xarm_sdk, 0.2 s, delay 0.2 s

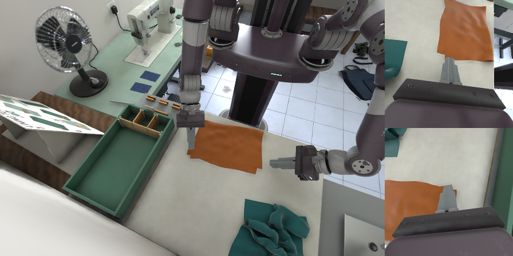R 532 -136 50, 60 25 -76, 38 -92 0, 0. L 490 151 48, 6 -75 -66, -100 -8 0, 0. Base. Camera 814 15 657, -49 -25 -84, -39 92 -4
right.set_servo_cartesian([531.9, -135.9, 50.3, -179.7, -40.9, 22.2])
right.set_gripper_position(0)
left.set_servo_cartesian([490.0, 151.2, 47.5, 179.6, -48.5, -84.9])
left.set_gripper_position(0)
base.move(0.0, 0.0, 0.0)

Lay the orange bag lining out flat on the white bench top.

right.set_servo_cartesian([532.7, -135.6, 50.0, -179.8, -40.9, 22.3])
left.set_servo_cartesian([491.7, 138.9, 41.0, 179.6, -48.5, -84.8])
left.set_gripper_position(3)
